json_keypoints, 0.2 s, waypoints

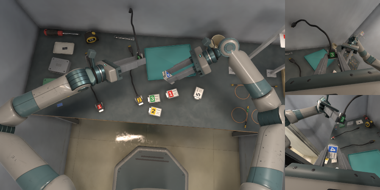R 589 -15 967, -36 81 -46, 87 12 -47, 41. L 625 119 1033, 52 -79 -33, -49 -59 64, 39. Camera 286 81 1771, 25 2 -97, 8 -100 0
{"right": {"points": [632.3, -112.5, 1021.5, 562.6, -18.5, 981.0, 615.8, -11.3, 952.1]}, "left": {"points": [562.6, 213.9, 1071.8, 610.2, 101.7, 1051.4, 639.3, 136.3, 1013.7]}}

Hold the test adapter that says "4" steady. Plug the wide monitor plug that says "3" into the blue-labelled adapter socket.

{"right": {"points": [653.1, -107.5, 1018.4, 596.3, -7.4, 982.5, 614.3, -3.4, 971.6]}, "left": {"points": [573.7, 202.3, 1059.5, 632.1, 97.6, 1049.0, 644.0, 107.4, 1036.2]}}
